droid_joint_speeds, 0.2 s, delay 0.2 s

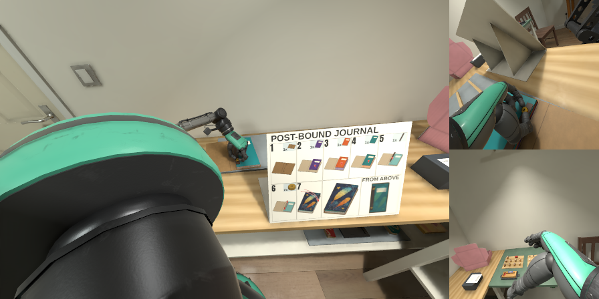R joints 84 118 -32 118 101 -59 72, 380 -427 568, 67 43 -60, 67 -71 24, 96, tips 15 -12 123, 21 106 124, 4 106 125, -13 107 122, -28 104 102. L joints -1 69 1 75 114 -82 -86, 369 480 32, -9 -12 -99, -40 91 -8, 6, tips 18 -32 106, 18 -60 108, 7 -45 63, -10 -42 56, -22 -42 51. Torso joints 270. Base. Head 58 38. Camera 89 73 532, 36 67 -65, 84 -53 -8

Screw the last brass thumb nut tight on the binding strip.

[0.00, 0.00, -0.01, 0.00, 0.00, 0.00, 0.00, 0.00, 0.000, 0.000, 0.000, 0.000, 0.000, 0.000, 0.000, 0.000, 0.000, 0.000, 0.000, 0.000, 0.000, 0.000, 0.000, -1.16, -0.54, 1.10, 0.98, -0.74, 1.08, 1.73, 0.91, 0.000, 0.000, 0.000, 0.000, 0.000, 0.000, 0.000, 0.007, 0.022, 0.000, 0.004, 0.022, 0.000, 0.002, 0.015, 0.001, 0.000, 0.000, 0.00, 0.00, 0.00]
